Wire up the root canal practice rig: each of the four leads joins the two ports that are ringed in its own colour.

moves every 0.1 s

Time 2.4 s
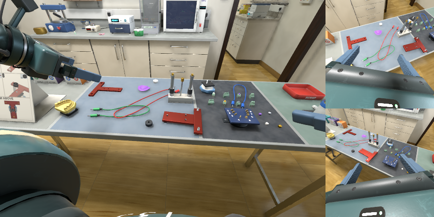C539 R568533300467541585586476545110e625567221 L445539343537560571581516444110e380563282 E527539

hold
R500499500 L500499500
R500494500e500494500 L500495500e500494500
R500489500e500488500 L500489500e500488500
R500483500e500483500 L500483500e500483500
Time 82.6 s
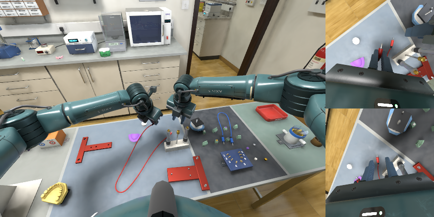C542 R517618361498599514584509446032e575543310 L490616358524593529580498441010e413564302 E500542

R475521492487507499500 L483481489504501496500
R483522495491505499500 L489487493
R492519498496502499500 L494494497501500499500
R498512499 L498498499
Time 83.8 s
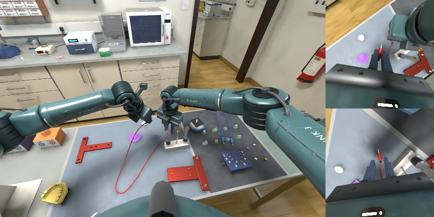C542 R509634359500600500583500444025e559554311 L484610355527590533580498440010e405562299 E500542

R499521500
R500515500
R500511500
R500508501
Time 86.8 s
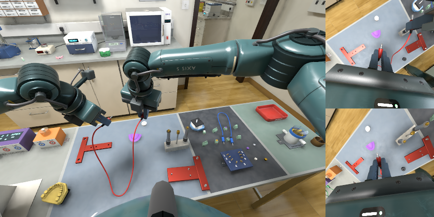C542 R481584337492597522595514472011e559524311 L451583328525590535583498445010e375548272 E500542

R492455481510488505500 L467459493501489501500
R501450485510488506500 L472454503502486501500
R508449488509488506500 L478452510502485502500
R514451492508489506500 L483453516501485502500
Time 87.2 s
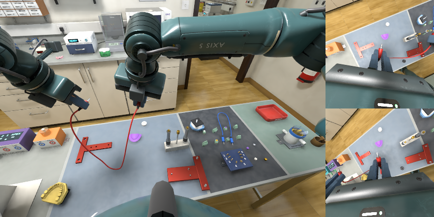C542 R483563331479592533596525492011e567514308 L440563329516589542593501462010e372541267 E500542

R516454495507490506500e533483487 L487456519501486502500e509484519
R515464497505493505500 L491466517502489501500
R511474498504495503500 L495475513502492501500
R506487499 L497487507501495501500
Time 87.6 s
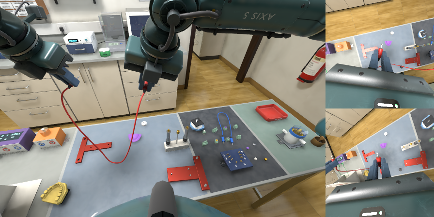C542 R488549329470587538595531503011e578509303 L437550335509589545597503476010e375536274 E500542

hold
hold
hold
hold
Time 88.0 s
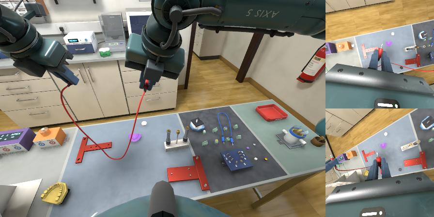C542 R488549329470588538595531503011e579509303 L436550335508589545597503477010e376535275 E500542

R500500500
hold
hold
hold
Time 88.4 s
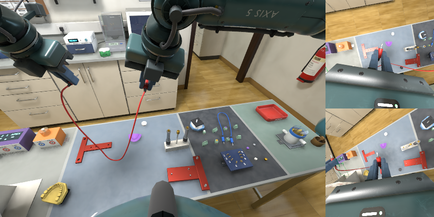C542 R488549329470588538595531503011e579509303 L436550335508589545597503477010e376535275 E500542

hold
hold
Le498493496
Le497486493
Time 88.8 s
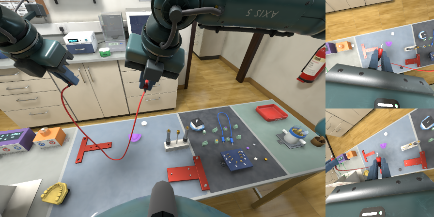C542 R488549329470588538595531503011e579509303 L436550335508589545597503477010e376534274 E500542

Le497481491
L500500500e497481490
Le498481490
Le499482491
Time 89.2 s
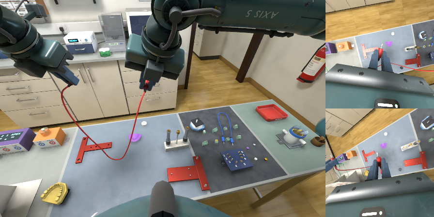C542 R488549329470588538595531503011e579509303 L436550336508589545597503477010e374526270 E500542

Le499484492
Le500484492
Le501483492
Le501483492
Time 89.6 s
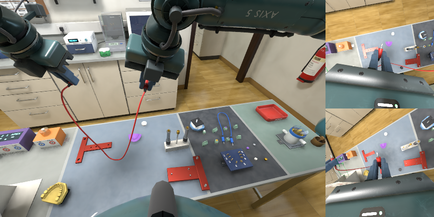C542 R488549329470588538595531503011e579509303 L437550336508589545597503477010e374520267 E500542

Le502482492
Le503482492
L499500500
Le501494497
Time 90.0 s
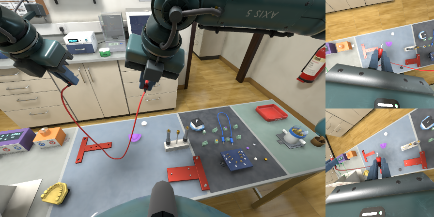C542 R488549329470588538595531503011e579509303 L436550336508589545597503477010e375513264 E500542

L499500500
hold
hold
hold
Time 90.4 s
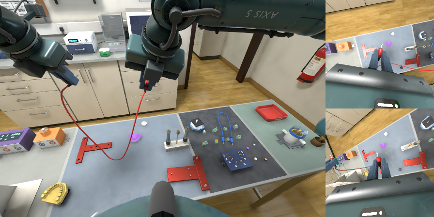C542 R488549329470588538595531503011e579509303 L436550336508589545597503477010e375513263 E500542

hold
B500502500
B500506501
B499510501
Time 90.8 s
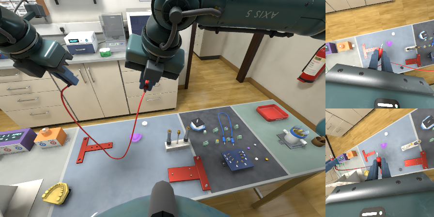C542 R488549329470588538595531503011e579509303 L436550336508589545597503477010e375513263 E500542

B499513502
B498516502
B498520503
B498523503
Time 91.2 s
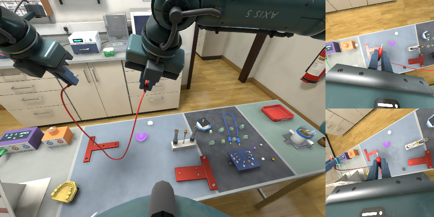C542 R488549329470588538595531503011e580509303 L436550336508589545597503477010e376513263 E500542

B498526503
B498528503
B498530504
B497533505
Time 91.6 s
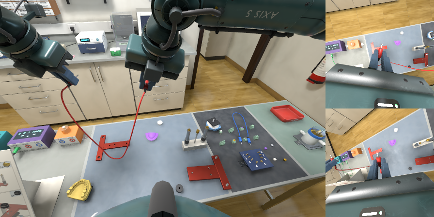C542 R488549329470588538595531503011e580509303 L436550336508589545597503477010e377513264 E500542

B497535505
B497537504
B497538504
B497539505
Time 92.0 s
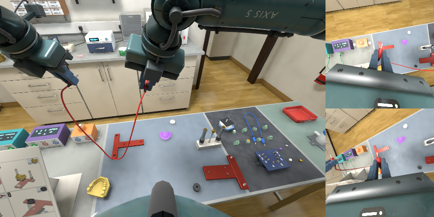C542 R488549329470588538595531503011e581509303 L436550336508589545597503477010e377513264 E500542

B497540506
B496540506
B496540505
B497540505
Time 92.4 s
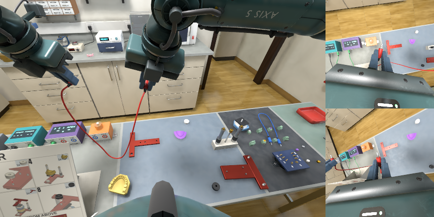C542 R488549329470588538595531503011e581509303 L436550336508589545597503477010e377513264 E500542

B497539505
B497538505
B497538505
B497536504
